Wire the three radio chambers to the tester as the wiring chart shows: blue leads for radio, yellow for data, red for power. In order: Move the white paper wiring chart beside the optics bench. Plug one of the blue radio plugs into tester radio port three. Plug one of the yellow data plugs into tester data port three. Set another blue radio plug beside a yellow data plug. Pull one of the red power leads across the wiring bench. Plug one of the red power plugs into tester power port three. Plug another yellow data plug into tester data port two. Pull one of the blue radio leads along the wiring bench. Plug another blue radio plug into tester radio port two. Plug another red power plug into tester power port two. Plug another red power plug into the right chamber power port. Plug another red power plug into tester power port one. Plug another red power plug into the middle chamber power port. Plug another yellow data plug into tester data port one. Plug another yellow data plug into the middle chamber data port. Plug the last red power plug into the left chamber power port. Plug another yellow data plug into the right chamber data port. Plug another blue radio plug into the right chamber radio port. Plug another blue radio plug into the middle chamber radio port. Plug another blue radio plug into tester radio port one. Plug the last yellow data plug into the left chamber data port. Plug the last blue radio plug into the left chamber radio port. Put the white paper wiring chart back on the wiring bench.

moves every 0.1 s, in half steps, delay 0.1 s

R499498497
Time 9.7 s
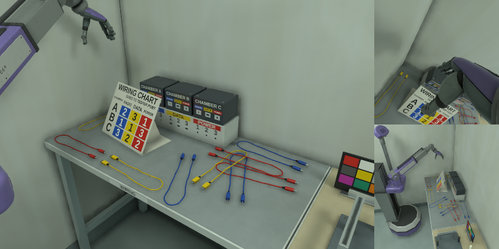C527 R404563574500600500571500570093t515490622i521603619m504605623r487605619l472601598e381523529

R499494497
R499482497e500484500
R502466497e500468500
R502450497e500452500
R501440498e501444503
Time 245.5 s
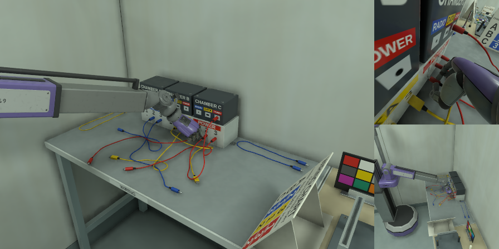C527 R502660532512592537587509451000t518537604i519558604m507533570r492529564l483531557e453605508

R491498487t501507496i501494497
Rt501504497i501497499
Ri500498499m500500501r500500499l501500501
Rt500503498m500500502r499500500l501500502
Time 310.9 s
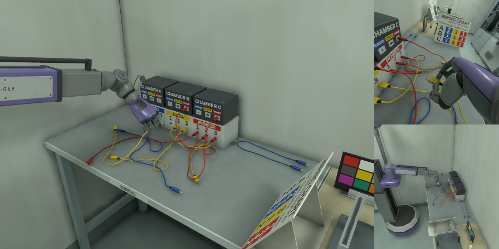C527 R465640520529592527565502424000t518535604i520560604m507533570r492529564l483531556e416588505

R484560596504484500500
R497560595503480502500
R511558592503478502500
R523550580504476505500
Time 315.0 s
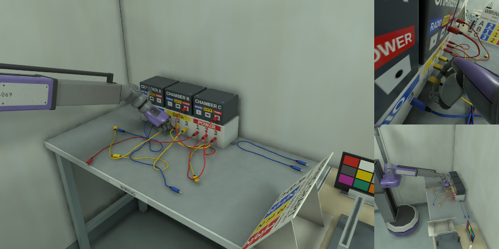C527 R472660555521591536583503444000t518535604i519560604m507533570r492529565l483531557e424606530

R499498497t501507496
R494498491
R493498489
Rt501504498i500494497l501500500
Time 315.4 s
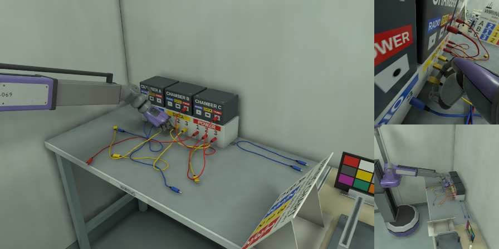C527 R472660554521591536583503444000t518535604i520560604m507533570r492529564l482531556e424606529

Rt501502499i500497498l501500501
R499498497m500500501
Rt500502498m500500502l501500502
Rr500501500
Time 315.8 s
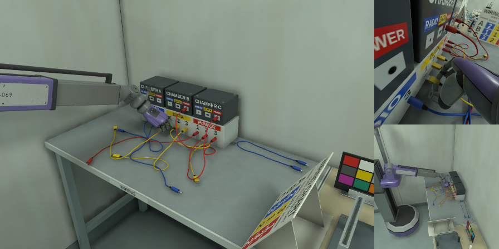C527 R471660554521591536583503444000t519534604i519561604m507533571r492529564l483531557e423606529

hold
hold
R501498498503504502500
R504500498506508501500
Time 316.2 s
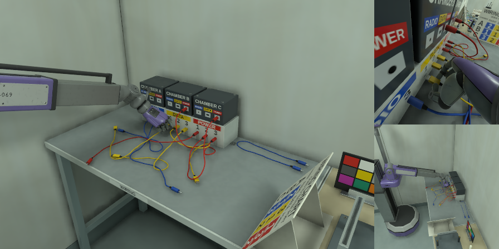C527 R472660554521591536582504443000t519534604i519561604m507533572r492530565l483531557e424606529

R506500499
R504500500
R504498505
R504496505
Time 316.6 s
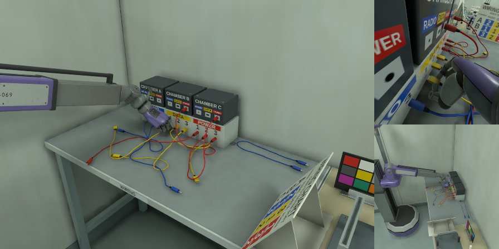C527 R472660555521590537581505441000t519534604i519561604m507533572r492530565l483531557e425607530

R502496504
R503498502i501495498r499500499l501500502
Rt500503499i501494497l501500501
Rt501504498i501493496m500500499r500499498l501500500
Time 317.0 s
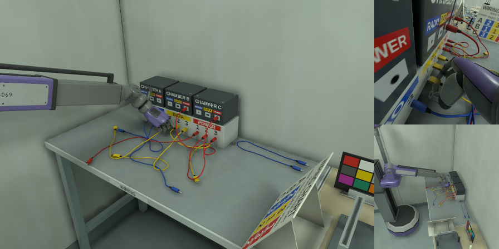C527 R473660555522590537580505441000t518534604i519561604m507533572r492530565l483531558e425607530

Rt501505498i501493496
R502498501t501506497i501492496m500500498
Rt501507497
hold
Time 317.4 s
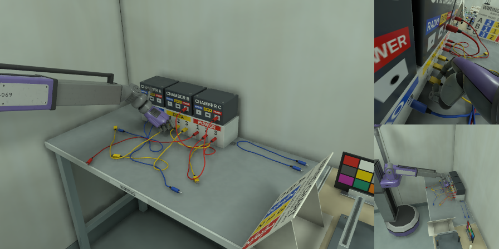C527 R473660555522590537580505441000t518534604i519560603m507533570r492529564l483531557e425607530

hold
R496498495
R492498490
hold
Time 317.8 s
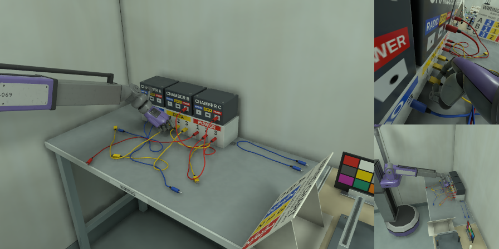C527 R472660555521590537581505441000t518534604i519560603m507533570r492529564l483531557e424607530

R497498493t501504497i501494497
Rt501502499i501497499
Rm500500501
Rm500500502l500500502
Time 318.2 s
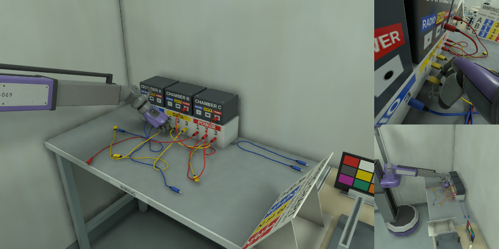C527 R472660554521590537581505441000t519534604i519561604m507533570r492529564l483531557e424607529

Rr499500499
hold
hold
R498492499
R500490500502502501500
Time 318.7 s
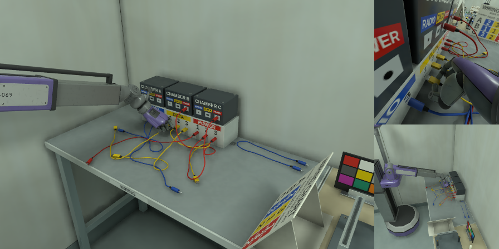C527 R472660554521590537581505441000t519534604i519561604m507533572r492529565l482531558e424606529

R502490501
R503494502
R502496504
R504498505
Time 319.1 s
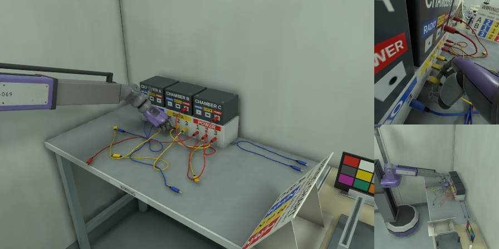C527 R472659555521590537580506440000t519534604i519561604m507533572r492529565l482531558e424606530

hold
R503498502
hold
Rt500503498i500495497
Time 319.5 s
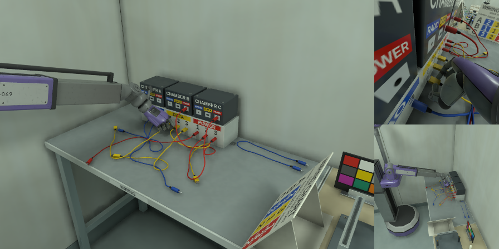C527 R473659556521590537580506440000t518534604i519561604m507533572r492529565l482531558e425606531

Rt500504498i500494497m500500499l501500500
Rt500505497i501493496
Rt501506497
Rt501507496i502492495m500500499l501500500
hold
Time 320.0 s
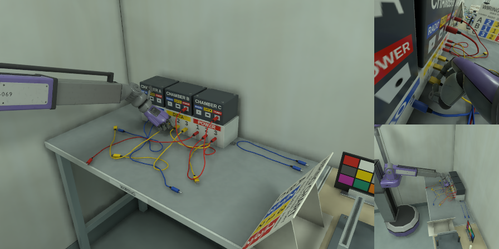C527 R473659556521590538580506440000t518534604i519560604m507533571r492529564l482531557e425606531

Rr500500498
Ri501492496
R501494498t501511494i502488493r500500499
R503492499503500499500t502514492i503486491
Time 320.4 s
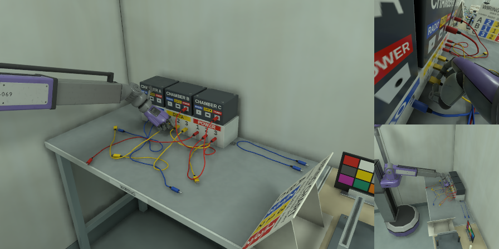C527 R473659556521590538580506440000t518535604i519560603m507533570r492529564l482531557e425606531

R503490502504500500500t502515492i502485491
R504494505507500500500
R506496509510500499500
R507500511514500497500
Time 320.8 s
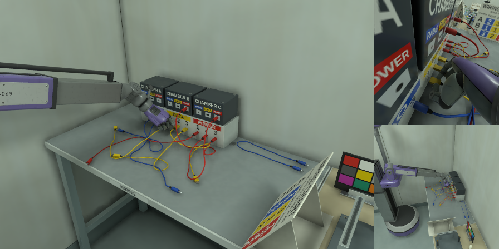C527 R473658556522589540580508440000t517535604i519560603m507533570r492529564l483531557e425605530

R509500515511500497500
R511502516
R511502516t504515491l501500500
hold
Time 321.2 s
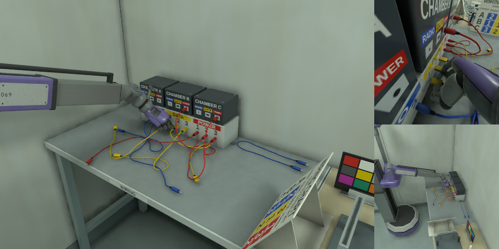C527 R474658557523586545580510440000t515535604i519560603m507533570r492529564l483531557e426606529

hold
hold
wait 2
R504500505497500501500t502508496i501492496
R501498498t501500500i500499500l500500501
